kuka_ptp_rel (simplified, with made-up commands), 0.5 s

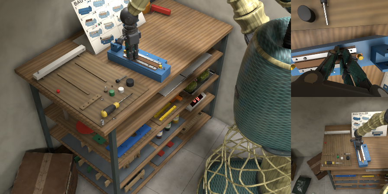R joints 147 15 -9 114 -17 -34 150, 644 -397 81, -4 -3 -100, 47 -88 0, 15. Torso joints 578. Base. Camera 601 1130 1276, -1 -71 -70, -100 1 0

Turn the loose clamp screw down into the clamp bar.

PTP_REL {A1 0.82, A2 7.70, A3 5.56, A4 -0.14, A5 -17.95, A6 -2.84, A7 -30.03}
